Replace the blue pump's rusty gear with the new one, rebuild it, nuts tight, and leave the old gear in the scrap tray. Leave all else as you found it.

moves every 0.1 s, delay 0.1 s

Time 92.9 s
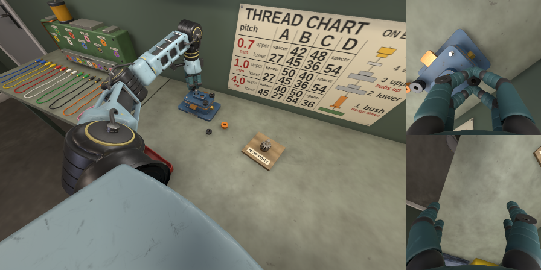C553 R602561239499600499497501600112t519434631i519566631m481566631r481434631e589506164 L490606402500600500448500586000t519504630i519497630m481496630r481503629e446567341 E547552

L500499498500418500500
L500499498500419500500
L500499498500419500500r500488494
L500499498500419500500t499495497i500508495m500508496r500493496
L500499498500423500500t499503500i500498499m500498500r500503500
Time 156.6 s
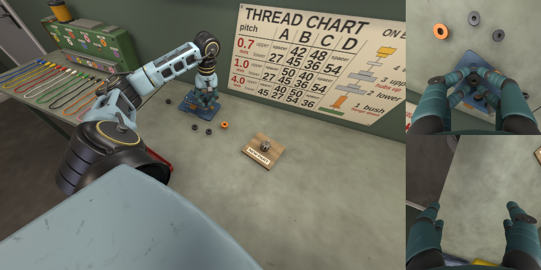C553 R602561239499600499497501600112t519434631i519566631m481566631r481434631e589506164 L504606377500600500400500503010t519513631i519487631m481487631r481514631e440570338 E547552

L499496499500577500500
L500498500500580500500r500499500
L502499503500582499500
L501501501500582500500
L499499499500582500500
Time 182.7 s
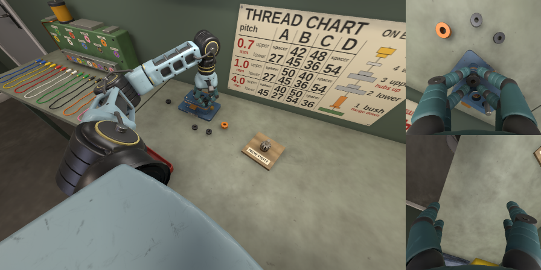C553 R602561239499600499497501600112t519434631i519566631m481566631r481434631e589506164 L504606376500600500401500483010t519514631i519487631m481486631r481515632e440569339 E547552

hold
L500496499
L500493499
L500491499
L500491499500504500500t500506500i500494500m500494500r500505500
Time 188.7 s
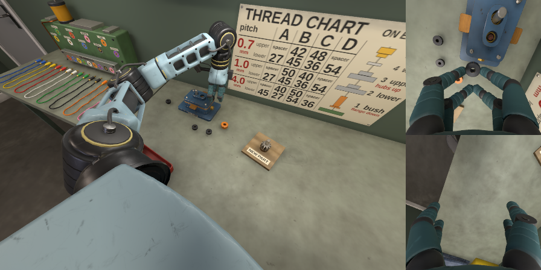C553 R602561239499600499497501600112t519434631i519566631m481566631r481434631e589506164 L520600374500600499532501595021t519518631i519480631m481494630r481506630e453565343 E547552

L554533493501505500500i500511496r500492496
L545544494501505499500t500493497i500513495m500510495r500490495
L530548495t500491497i500515494m500512494r500488494
L518547497501503499500t500490497i500516494m500514493r500486493
L508539498t500489496i500518493m500515492r500485492
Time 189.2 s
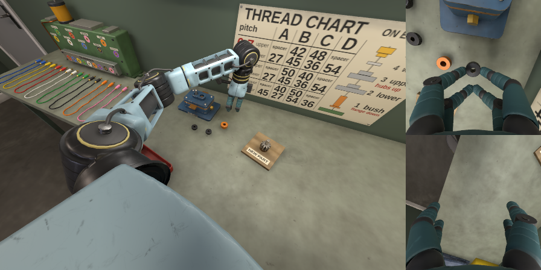C553 R602561239499600499497501600112t519434631i519566631m481566631r481434631e588506164 L536616372499600499538501592020t519518631i519481631m481494630r481505630e466570342 E547552

L502529499t500487496i500520492m500517491r500483491
L500517499
L499509499t500491497i500515495m500513494r500487494
Lt500497499i500505498m500504498r500496498
Lt500501500i500499500m500499500r500501500
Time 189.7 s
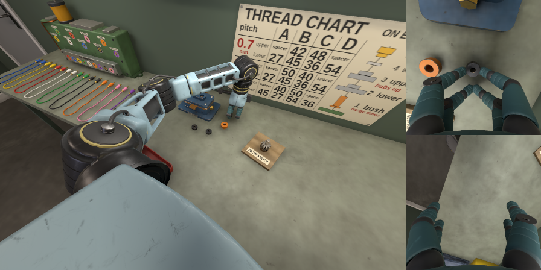C553 R602561239499600499497501600112t519434631i519566631m481566631r481434631e588506164 L537623372500600500539500592020t519517631i519481631m481494630r481505630e467573341 E547552

L499499499t500503500i500497500m500497500r500503500
Lt500505500i500495500m500495500r500505500
Lt500508500i500493500m500486500r500515500
Lt500505500i500496500
Lt500499500i500501500m500490500r500511500
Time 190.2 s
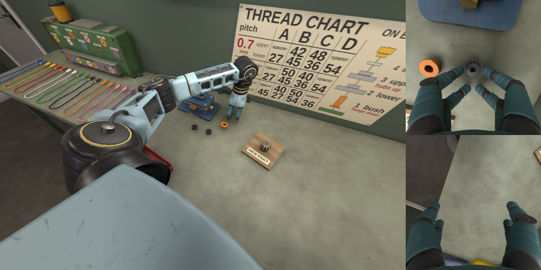C553 R602561239499600499497501600112t519434631i519566631m481566631r481434631e588506164 L537623372500600500539500592034t519525631i519475631m481485630r481515631e467573341 E547552

Lt500498500
Lt500498500
Lm500498500
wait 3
L499489499
L498479500t500506500i500494500m500494500r500507500
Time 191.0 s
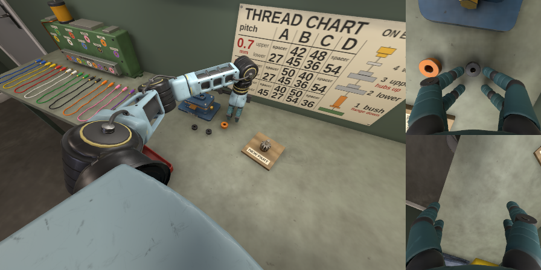C553 R602561239499600499497501600112t519434631i519566631m481566631r481434631e588506164 L537623372500600500539500592030t519523631i519477631m481477631r481523631e467573341 E547552

L494470502500501500500
L488466504500503500500t500505500
L476464509500504500500
L464463514500505500500t500501500
L452464519499505500500
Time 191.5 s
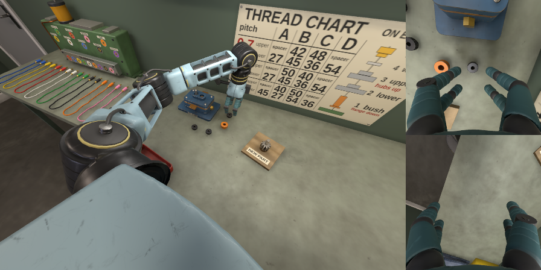C553 R602561239499600499497501600112t519434631i519566631m481566631r481434631e588506164 L533612374500600500541500591042t519529631i519471631m481471631r481529631e464569343 E547552

L444466522499505500500
L439470524499504500500
L439475525500504500500
L444480523500503501500
L451485520500503501500
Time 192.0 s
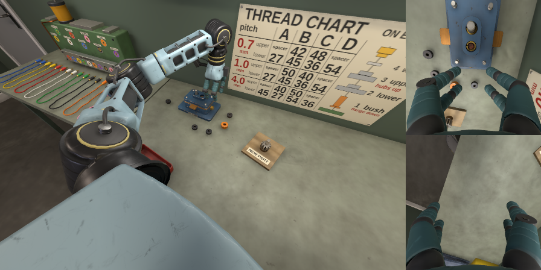C553 R602561239499600499497501600112t519434631i519566631m481566631r481434631e589506164 L509599384501600500547500588042t519529631i519471631m481471631r481529631e447562342 E547552

L460490515
L469494511
L480497507
L490498503
hold
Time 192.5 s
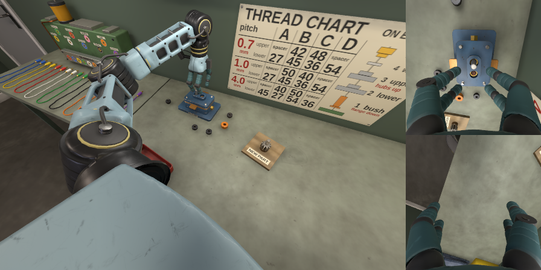C553 R602561239499600499497501600112t519434631i519566631m481566631r481434631e589506164 L497597389500600499549500587042t519529631i519471631m481471631r481529631e441559341 E547552

hold
hold
L500507499501501500500
L500515499
L500524499
L500527499
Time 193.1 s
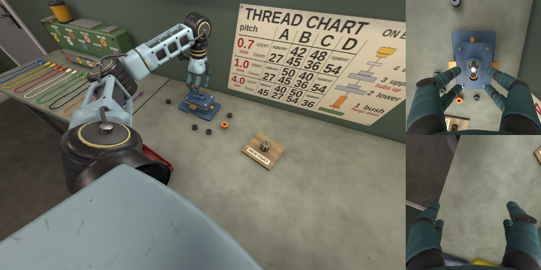C553 R602561239499600499497501600112t519434631i519566631m481566631r481434631e589506164 L497600389500600500549500587042t519529631i519471631m481471631r481529631e440560340 E547552

L499525499
L499519499
L499511499
hold
hold
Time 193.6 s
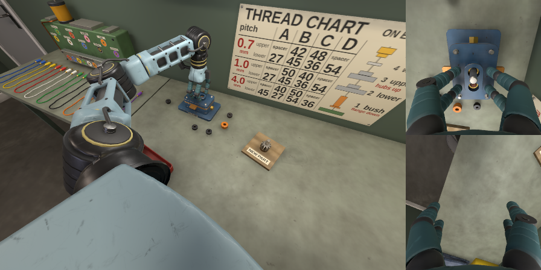C553 R602561239499600499497501600112t519434631i519566631m481566631r481434631e589506164 L497608389500600500549500587042t519529631i519471631m481471631r481529631e439561340 E547552

L500500499t500495500i500505500m500504500r500496500
hold
Lt500495500i500505500r500496500
Lt500495500i500505500m500504500r500496500
Lt500495500i500505500m500504500r500496500
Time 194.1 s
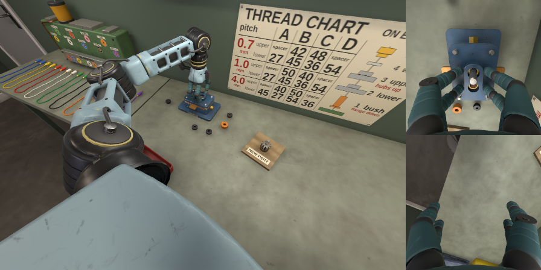C553 R602561239499600499497501600112t519434631i519566631m481566631r481434631e589506164 L497608389500600500549500587033t519524631i519476631m481474631r481526631e439561340 E547552

Lt500501500i500501500m500504500r500496500
Lt500499499m500499500r500500501
Lt500489497i500516495m500514496r500486496
Lt500478492i500530487m500528489r500471488
Lt500472487i500539478m500537480r500462479
L499498498t500474488r500463480
L499493498t500477490i500535482m500533483r500467483
L499486498t500476489i500537480m500534482r500466482
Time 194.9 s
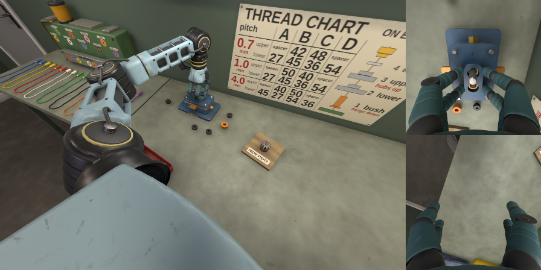C553 R602561239499600499497501600112t519434631i519566631m481566631r481434631e589506164 L497608389500600500550500587027t519521630i519478631m481478630r481521631e439561340 E547552

L500476498t500475489i500538479m500536481r500464481
L500466498
L500461498
L500459498
L500469498
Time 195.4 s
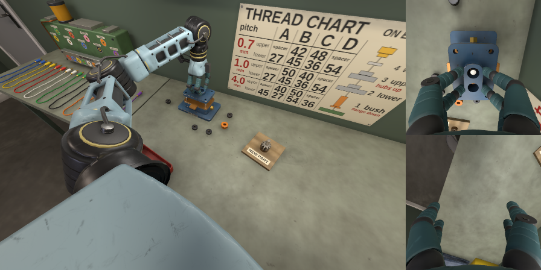C553 R602561239499600499497501600112t519434631i519566631m481566631r481434631e589506163 L497598389500600500549500587027t519521630i519478631m481478630r481521631e440559340 E547552

L500480498
hold
hold
hold
hold
L492494490
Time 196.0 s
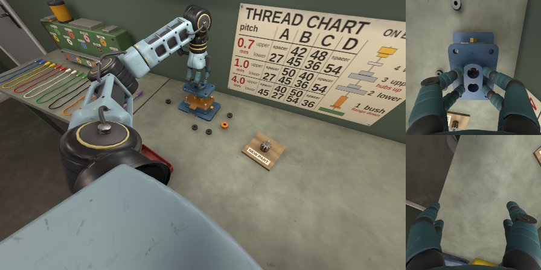C553 R602561239499600499497501600112t519434631i519566631m481566631r481434631e589506163 L497594389500600500549500587027t519521630i519478631m481478630r481521631e441558340 E547552

L482493483
L468491472
L457489463
L447489454
L441492448
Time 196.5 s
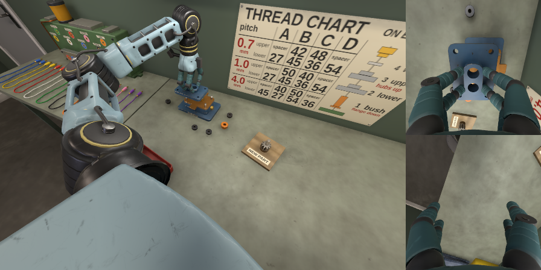C553 R602561239499600499497501600112t519434631i519566631m481566631r481434631e589506163 L486592379500600501550499587027t519521630i519478631m481478630r481521631e425552333 E547552

L438505446
L441520447e453452438
L451540456e467465448
L464555467e481480466
L477559479e493493486
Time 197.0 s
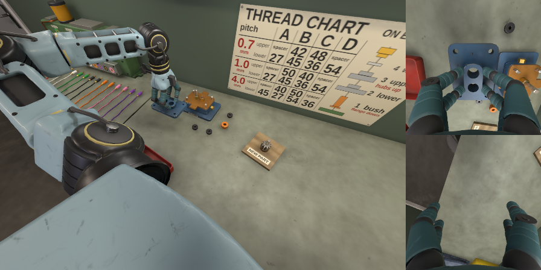C553 R602561239499600499497501600112t519434631i519566631m481566631r481434631e589506164 L466600364500600501550499587027t519521630i519478631m481478630r481521631e409536315 E547552

L488555487499500500500
L494543492
L498530495
L499516496
L500508498t500481493i500530486m500528487r500472487
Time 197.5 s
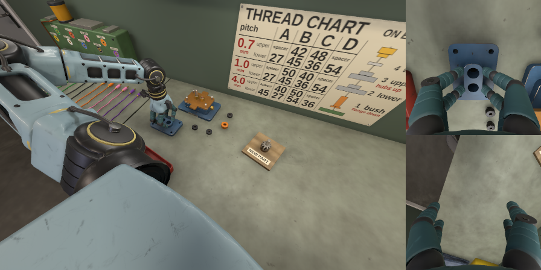C553 R602561239499600499497501600112t519434631i519566631m481566631r481434631e589506164 L462621359500600500550500587027t519521630i519478631m481478630r481521631e408535313 E547552

Lt500493498i500511497m500510497r500490497
Lt500501500i500499500m500499500r500501500
Lt500503500i500497500m500497500r500503500
Lt500504500i500496500m500496500r500504500
hold
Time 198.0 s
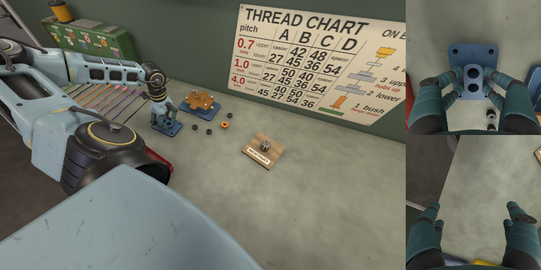C553 R602561239499600499497501600112t519434631i519566631m481566631r481434631e589506165 L462621360500600500550500587033t519524631i519475631m481476630r481524631e408536314 E547552

hold
Li500498500
hold
Li500498500
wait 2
L499489499
L500479499t500506500i500493500m500494500r500506500
L501471500500498500500t500518500i500482500m500482500r500518500
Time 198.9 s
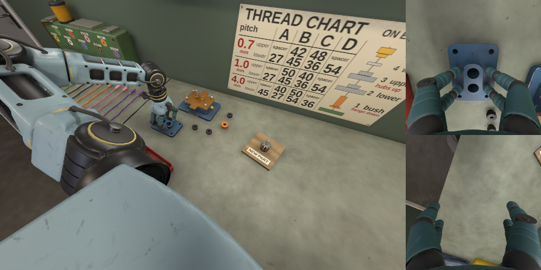C553 R602561239499600499497501600112t519434631i519566631m481566631r481434631e589506164 L462620360500600500550500587039t519527631i519472631m481473630r481527631e408535313 E547552

L504469502500496500500t500529500i500472500m500471500r500530500
L509467508500494500500t500532499i500465498m500463498r500537498
L515465514500492500500t500530495i500469495m500468495r500532495
L522463521500490500500m500479495
L528463527500489500500r500510496
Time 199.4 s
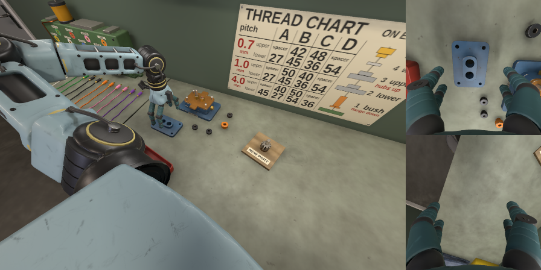C553 R602561239499600499497501600112t519434631i519566631m481566631r481434631e589506165 L465608363500600500544500590112t519568629i519433629m481433629r481567629e409536315 E547552

L533465531500489500500
L536468534500488500500
L538472536500488500500
L539476537500487500500
L539483536500487500500
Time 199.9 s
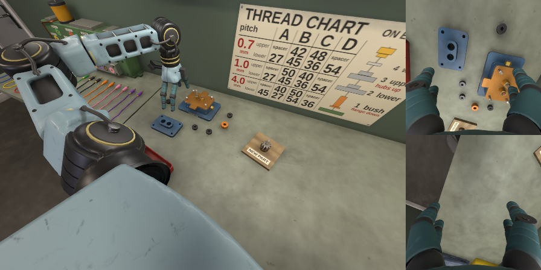C553 R602561239499600499497501600112t519434631i519566631m481566631r481434631e589506164 L478595376500600500529500596112t519573626i519426627m481427627r481573627e420548330 E547552

L537490534501487500500
L532500529501488500500e543522524
L526507523501490500500
L517512515501492500500
L510514508501494500500
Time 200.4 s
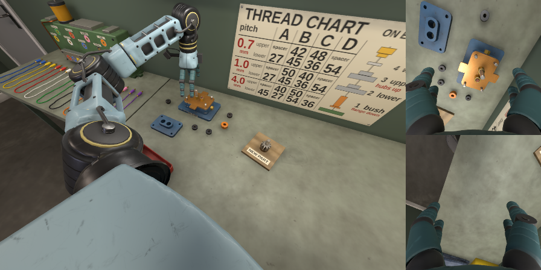C553 R602561239499600499497501600112t519434631i519566631m481566631r481434631e589506164 L491593388500600499513501599112t519573626i519426627m481427627r481573627e436557339 E547552

L504511504
L501507501501498500500
hold
hold
hold
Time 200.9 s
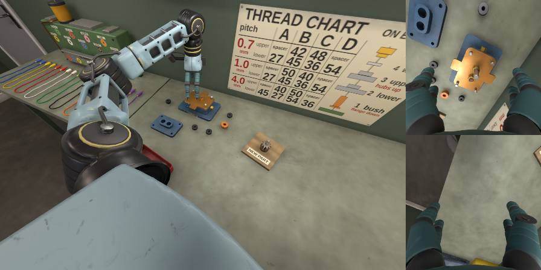C553 R602561239499600499497501600112t519434631i519566631m481566631r481434631e589506164 L492597390500600500509500600112t519573626i519426627m481427627r481573627e437558339 E547552

hold
L500511499
L500523499
L500537499
L500543499501499500500
L500540499
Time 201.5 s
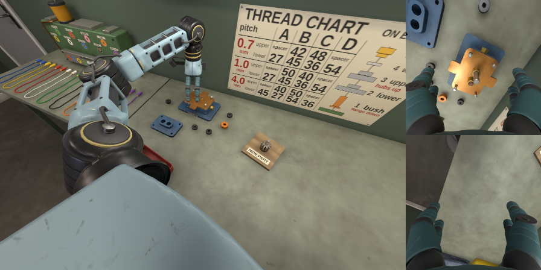C553 R602561239499600499497501600112t519434631i519566631m481566631r481434631e589506164 L493604390500600500509500600112t519573626i519426627m481427627r481573627e436560339 E547552

L500532498
L500519498
hold
hold
L499500499t499497503i500506504m500505503r500496503
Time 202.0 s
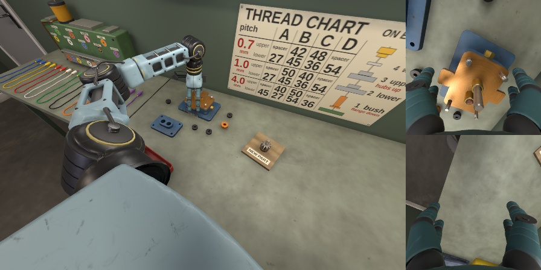C553 R602561239499600499497501600112t519434631i519566631m481566631r481434631e589506164 L493614390500600500508500600112t519573626i519426627m481427627r481573627e435561338 E547552

Lt499491505i500512505m500511505r500490505
Lt500489504i500513504m500511504r500489504
Lt500488502i500512501m500510502r500489502
Lt500502500i500507501m500514501r500487501
Lt500503500i500500501m500513500r500487500
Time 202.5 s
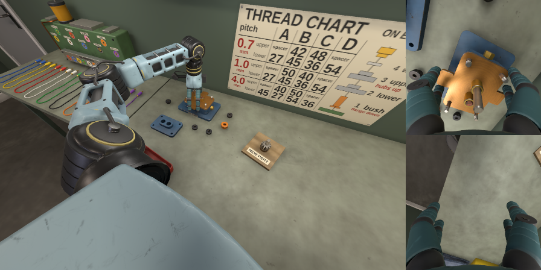C553 R602561239499600499497501600112t519434631i519566631m481566631r481434631e589506164 L492615390500600501508499600112t519565630i519436630m481439631r481561631e435561338 E547552

Lm500512500r500488500
L500499499t500489503i500513503m500507502r500492502
Lt500475506i500535503m500528502r500471502
Lt500462504i500555497m500549495r500451495
L500498499t500459503i500560494m500555491r500446491
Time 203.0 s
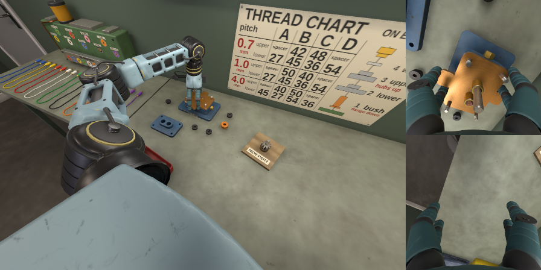C553 R602561239499600499497501600112t519434631i519566631m481566631r481434631e589506164 L493614390500600501508499600109t519565631i519439631m481447632r481553632e435561338 E547552

L500493499r500446491
L500486499
L500474499m500553491
L500464498i500560494
L500459498
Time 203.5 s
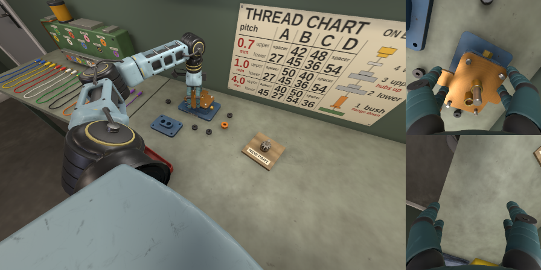C553 R602561239499600499497501600112t519434631i519566631m481566631r481434631e589506164 L492609389500600500508500600108t520563631i519439631m481447632r481552632e435560338 E547552

L500460498
L500468498
hold
hold
hold
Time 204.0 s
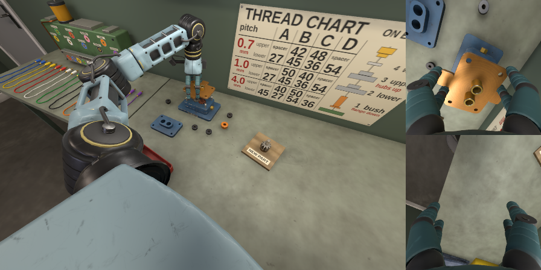C553 R602561239499600499497501600112t519434631i519566631m481566631r481434631e589506164 L492599390500600501508499600108t520563631i519439631m481447632r481552632e436558339 E547552

hold
hold
L497489495
L492481491t498462503i501561494m501553491r501448491
L480479482i501561494m501553491r501447491
L468484472i501561493m501553491r501447490
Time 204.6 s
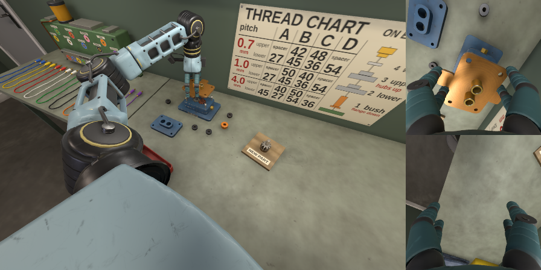C553 R602561239499600499497501600112t519434631i519566631m481566631r481434631e589506163 L491596388500600501508499600108t520563631i519439631m481447632r481552632e436558338 E547552

L456495462i501561493m501553491r501447490
L448506455i501561493m501553491r501448491
L444517451i502561493m501553491r502448491
L444526450i502561493m502553491r502448491e454452445
L447534453498500499500t497462503i502561493m502553491r502448491
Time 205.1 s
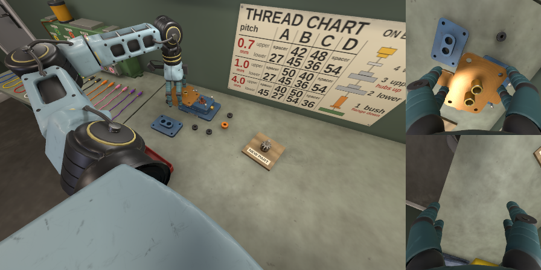C553 R602561239499600499497501600112t519434631i519566631m481566631r481434631e589506164 L472599373500600502509498600108t520563631i519439631m481447632r481552632e413540322 E547552

L452539458i502561493m502553491r502448491
L462541467i502561493m502553491r502448491
L473539475i502561493m502553491r502448491
L485532485i502561493m502553491r502448491
L493524492i502561493m502553491r502448491
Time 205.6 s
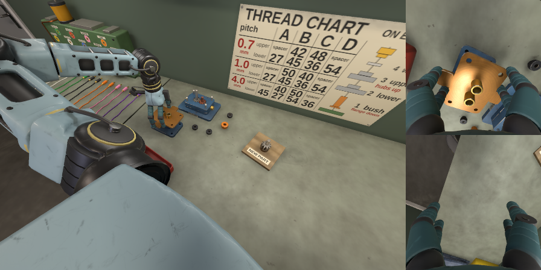C553 R602561239499600499497501600112t519434631i519566631m481566631r481434631e589506164 L457615361500600500509500600108t519563631i519439631m481447632r481552632e407532310 E547552

L497514496i502561493m502553491r502448491
L499507497t498471504i502548500m502541497r502460497
Lt499490502i501516503m501514501r501486501
Lt500501500i500499500m500499500r500501500
L500500499t500502500i500497500m500497500r500503500
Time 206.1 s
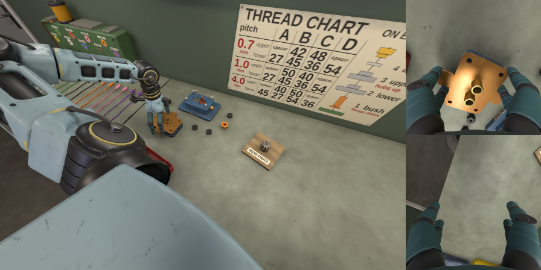C553 R602561239499600499497501600112t519434631i519566631m481566631r481434631e589506164 L457620360500600500508500600111t519566630i519438631m481446632r481554632e407532311 E547552

Lt500504500i500495500m500495501r500504501
Lt499512494i500487494m500480495r500520495
Li500487493m500477492
Lt499504497i500493496m500485494r500513495
Li500499499m500496497
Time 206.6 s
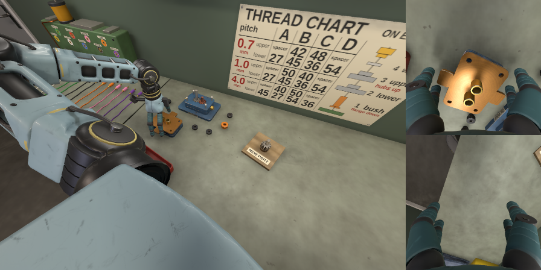C553 R602561239499600499497501600112t519434631i519566631m481566631r481434631e589506164 L457620360501600500508500600112t519577625i519424626m481425626r481572628e407533311 E547552

Lt500497502m500501500
hold
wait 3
L499489499
L500479499
L500473499500501499500
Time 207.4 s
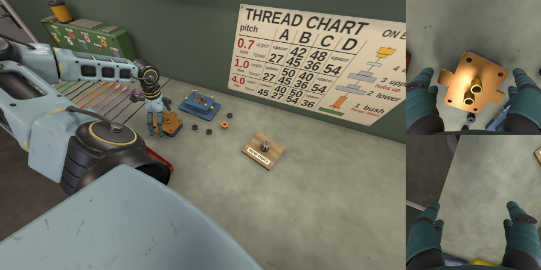C553 R602561239499600499497501600112t519434631i519566631m481566631r481434631e589506164 L457617360500600500508500600112t519574627i519426626m481426626r481574627e407532310 E547552

L502471499500502498500t500493504i500504503m500505503r500494503
L505471501500504496500t500487504i500510505m500511505r500488504
L509469504499505494500t500487504i500511505m500511505
L515467508499506493500t500490501i500511503m500510502r500491502
L520465511499507492500t500487500i500512501m500514501r500485501e501510507
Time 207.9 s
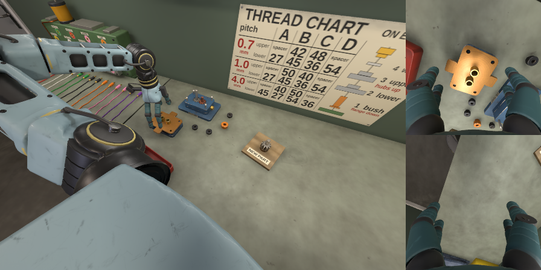C553 R602561239499600499497501600112t519434631i519566631m481566631r481434631e589506165 L459606362506600499513500599108t519560631i519436631m481437631r481563630e406531308 E547552

L527466515499508491500t500488500i500513500m500512500r500486501
L532469518498508490500t500488500i500512500m500512500r500487500
L536473519498508489500t500488500i500512500m500511500r500488500
L539477521497509489500t500488500i500512500m500512500r500489500
L540480522498509489500t500488500i500512500m500512500r500488500
